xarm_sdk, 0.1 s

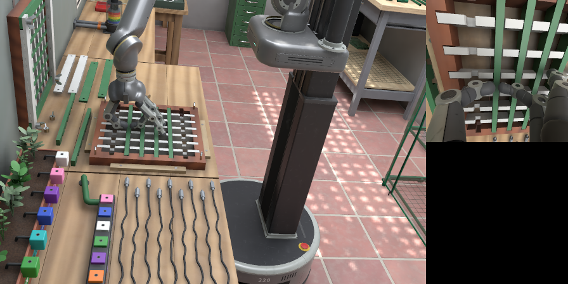R 549 193 811, -8 0 -100, -100 0 8, 5, tips 0 -16 158, 30 107 170, 0 12 161, -30 107 170. Base. Camera 512 1468 1600, -16 -83 -54, -99 10 13
arm.set_servo_cartesian([549.3, 193.1, 810.7, 175.2, 0.2, -90.0])
arm.set_gripper_position(25)
arm.move_thumb(0.0, -15.7, 158.2)
arm.move_index(30.3, 106.8, 170.1)
arm.move_middle(0.0, 12.1, 160.6)
arm.move_ring(-30.3, 106.6, 170.0)
base.move(0.0, 0.0, 0.0)

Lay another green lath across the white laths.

arm.set_servo_cartesian([549.5, 193.1, 810.5, 176.0, 0.1, -90.0])
arm.set_gripper_position(27)
arm.move_thumb(0.0, -16.8, 158.2)
arm.move_index(30.3, 105.9, 170.7)
arm.move_middle(0.0, 13.1, 160.6)
arm.move_ring(-30.3, 105.9, 170.6)
